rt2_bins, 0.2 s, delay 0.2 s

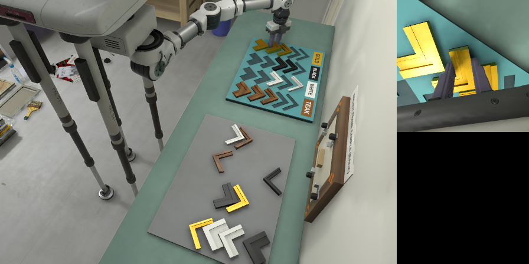R 627 579 35, 0 -1 -100, 70 72 0, 28. Base. Camera 721 -730 896, -22 58 -79, 93 36 0

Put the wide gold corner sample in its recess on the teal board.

0 128 128 127 129 128 128 167 128 128 128
